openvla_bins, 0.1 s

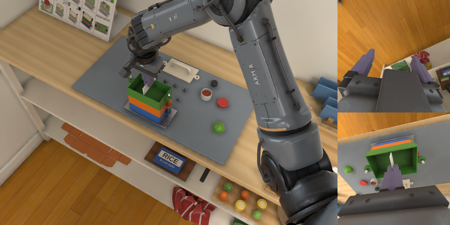R -65 -103 1005, 2 51 86, -86 -43 27, 2. L -40 568 776, -2 57 82, -32 -78 53, 94. Base. Camera 1794, 2 -57 -82

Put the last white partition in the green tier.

128 129 128 128 128 128 0 128 128 128 128 128 128 255 128 128 128
